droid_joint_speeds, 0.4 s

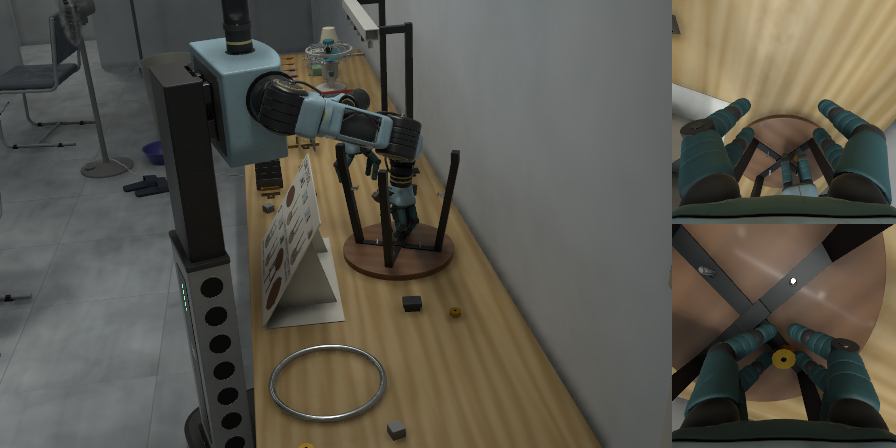R joints 69 10 -109 71 -100 66 143, 434 -27 46, -9 -3 -100, -21 98 -1, 10, tips 19 -15 130, 19 11 129, -19 19 131, -19 -19 131. L joints 29 36 -49 113 -134 102 59, 394 148 144, 0 0 -100, 100 9 0, 70, tips 18 43 131, 19 -43 131, -19 -43 131, -19 43 131. Torso joints 810. Base. Camera -382 -1700 1025, 32 83 -46, 92 -38 -5

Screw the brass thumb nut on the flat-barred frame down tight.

[0.03, -0.02, -0.05, -0.01, 0.00, 0.03, -0.75, 0.80, 0.000, -0.006, 0.001, 0.000, 0.012, 0.003, 0.000, 0.012, 0.003, 0.000, -0.013, 0.006, 0.00, 0.00, 0.00, -0.01, 0.00, 0.00, 0.00, 0.37, 0.000, 0.000, 0.000, 0.000, 0.000, 0.000, 0.000, 0.000, 0.000, 0.000, 0.000, 0.000, 0.000, 0.000, 0.000, 0.000]
